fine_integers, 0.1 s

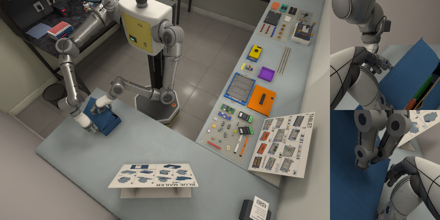R 713 15 55, 0 0 -100, 16 99 0, 64, tips 12 10 134, 25 91 135, 7 91 135, -11 43 71. L 597 23 131, 23 -10 -97, -88 41 -25, 86, tips 10 1 134, 26 -101 136, 7 -101 135, -11 -43 71. Base. Camera 786 677 1092, -40 -28 -87, -58 82 0
71309,1458,5520,-2461,-31298,-9,6448,1194,1021,13426,2546,9098,13521,674,9080,13526,-1071,4338,7130,59658,2317,13092,-16068,25176,-3179,8615,1008,141,13386,2574,-10074,13571,673,-10114,13546,-1062,-4338,7115,0,0,0

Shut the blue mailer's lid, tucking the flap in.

71301,1467,5512,-2442,-31299,-10,6455,1202,968,13424,2571,9050,13513,672,9094,13528,-1122,4363,7064,60225,2287,11990,-16185,25346,-2888,7012,1108,-350,13474,2560,-10026,13571,673,-10073,13543,-1064,-4338,7124,-1,-9,-2
